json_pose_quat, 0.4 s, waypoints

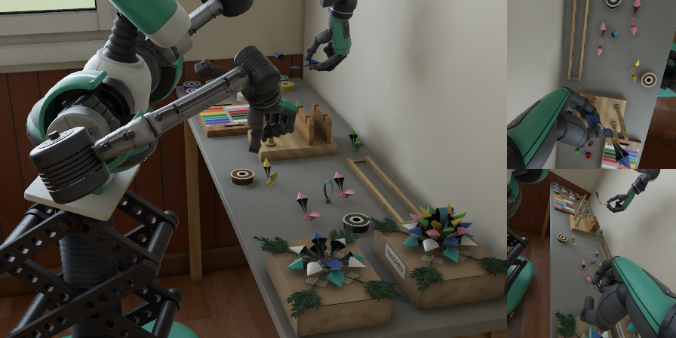R 415 -229 254, -8 8 -99, 25 97 6, 13, tips 17 27 106, 17 66 108, 6 44 74, -10 40 66, -22 39 59. L 492 281 276, -69 33 -64, -58 27 77, 8, tips 15 -35 124, 24 -58 126, 6 -58 126, -10 -40 64, -22 -39 57. Base. Camera 532 -1456 774, -10 90 -42, 99 11 0
{"right": {"position": [0.415, -0.229, 0.254], "rotation": [0.043, -0.124, -0.991, -0.036], "gripper": 0.013, "thumb": [0.017, 0.027, 0.106], "index": [0.017, 0.066, 0.108], "middle": [0.006, 0.044, 0.074], "ring": [-0.010, 0.040, 0.066], "little": [-0.022, 0.039, 0.059]}, "left": {"position": [0.492, 0.281, 0.276], "rotation": [0.224, 0.486, -0.765, -0.359], "gripper": 0.008, "thumb": [0.015, -0.035, 0.124], "index": [0.024, -0.058, 0.126], "middle": [0.006, -0.058, 0.126], "ring": [-0.010, -0.040, 0.064], "little": [-0.022, -0.039, 0.057]}, "base": [0.000, 0.000, 0.000]}

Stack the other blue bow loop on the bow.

{"right": {"thumb": [0.017, 0.028, 0.107], "little": [-0.021, 0.039, 0.059]}, "left": {"position": [0.481, 0.157, 0.169], "rotation": [0.285, 0.610, -0.670, -0.313], "gripper": 0.000, "thumb": [0.016, -0.039, 0.123], "index": [0.024, -0.057, 0.125], "middle": [0.006, -0.057, 0.125], "little": [-0.021, -0.039, 0.057]}}
